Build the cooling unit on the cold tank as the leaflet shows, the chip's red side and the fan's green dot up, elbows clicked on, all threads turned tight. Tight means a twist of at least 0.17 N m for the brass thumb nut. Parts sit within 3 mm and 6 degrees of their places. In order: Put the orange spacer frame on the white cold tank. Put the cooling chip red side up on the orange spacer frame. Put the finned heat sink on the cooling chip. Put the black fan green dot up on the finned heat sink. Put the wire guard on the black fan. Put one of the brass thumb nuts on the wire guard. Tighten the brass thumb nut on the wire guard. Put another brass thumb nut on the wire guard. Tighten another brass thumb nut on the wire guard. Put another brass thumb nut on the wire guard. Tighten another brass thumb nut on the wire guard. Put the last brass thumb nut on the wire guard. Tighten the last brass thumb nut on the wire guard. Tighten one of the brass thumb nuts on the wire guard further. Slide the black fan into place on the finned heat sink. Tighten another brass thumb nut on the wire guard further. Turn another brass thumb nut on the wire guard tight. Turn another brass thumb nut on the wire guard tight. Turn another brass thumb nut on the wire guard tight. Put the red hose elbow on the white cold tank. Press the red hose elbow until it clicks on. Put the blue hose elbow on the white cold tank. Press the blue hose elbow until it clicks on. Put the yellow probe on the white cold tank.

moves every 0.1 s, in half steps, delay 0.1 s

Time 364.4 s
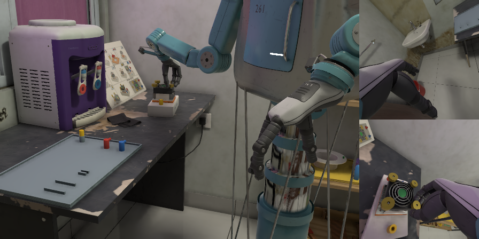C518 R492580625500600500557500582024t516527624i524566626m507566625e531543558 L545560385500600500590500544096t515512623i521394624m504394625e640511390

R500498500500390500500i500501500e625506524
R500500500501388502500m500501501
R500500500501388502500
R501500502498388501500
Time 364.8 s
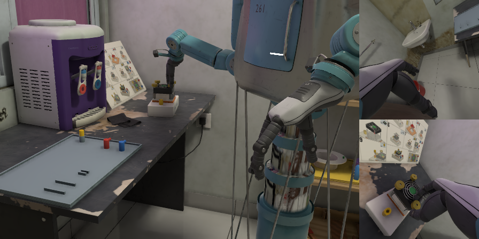C518 R492580625500600500479500598025t516526624i524567626m507566625e556545562 L546560386500600500590500544096t515512623i521394624m504394625e640511390

R499500503498388501500
R498500501498388501500
R500498500498390501500i499500500
R500500500498392501500
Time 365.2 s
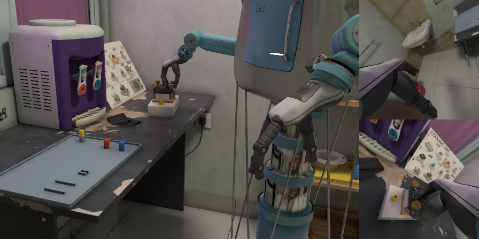C518 R492580625501600501414501551026t516526624i524567626m507567626e577534580 L546560385500600500590500544096t515512623i521394624m504394625e640511390

R499500503498396501500e500406610
R500500504497398499500
R498498504498396501500m500501500e445462562
R496498500498392501500
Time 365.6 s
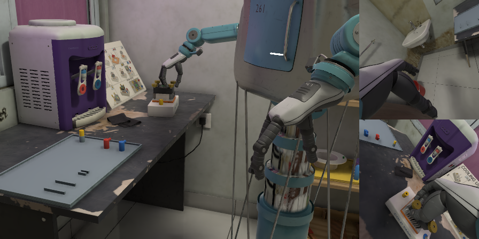C518 R493580625501600501403502477026t516526624i523568626m506567625e579515603 L546560386500600500590500544096t515512623i521394624m504394625e641511390

R496498498498390501500
R497498499498388501500
R497500499498388501500
R497500499500388500500
